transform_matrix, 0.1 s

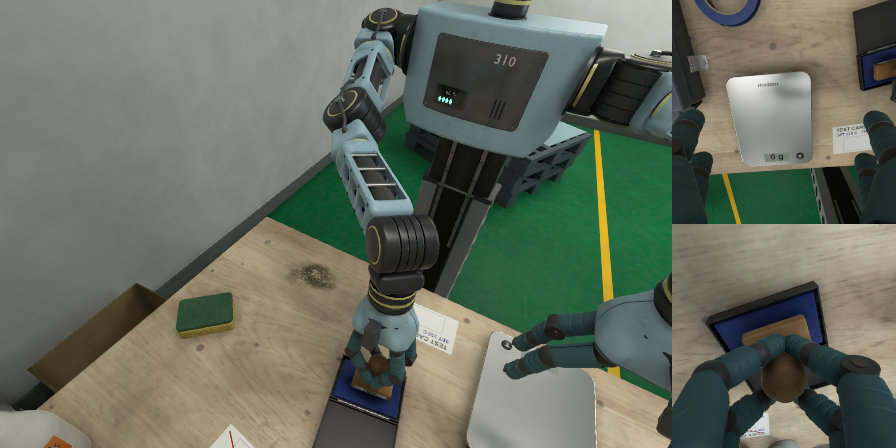R 585 93 972, 20 13 -97, -1 99 13, 0, tips 19 -5 130, 19 6 131, -19 6 131, -19 -6 130. L 556 290 1130, 0 0 -100, 0 -100 0, 112, tips 19 66 131, 19 -66 131, -19 -66 131, -19 66 131. Camera 810 148 1450, -63 -41 -67, -58 81 5
right matrix: -0.980 -0.013 0.199 0.585 0.013 0.992 0.128 0.093 -0.199 0.128 -0.972 0.972; gripper: 0.000; thumb: 0.019 -0.005 0.130; index: 0.019 0.006 0.131; middle: -0.019 0.006 0.131; ring: -0.019 -0.006 0.130
left matrix: 1.000 -0.001 -0.002 0.556 -0.001 -1.000 0.000 0.290 -0.002 0.000 -1.000 1.130; gripper: 0.112; thumb: 0.019 0.066 0.131; index: 0.019 -0.066 0.131; middle: -0.019 -0.066 0.131; ring: -0.019 0.066 0.131

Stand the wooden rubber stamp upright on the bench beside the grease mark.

right matrix: -0.980 -0.012 0.199 0.585 0.013 0.992 0.128 0.093 -0.198 0.128 -0.972 0.972; thumb: 0.019 0.000 0.128; index: 0.019 -0.003 0.127; middle: -0.019 -0.002 0.127; ring: -0.019 0.002 0.127
left matrix: 1.000 0.000 -0.001 0.556 0.000 -1.000 0.001 0.291 -0.001 -0.001 -1.000 1.130
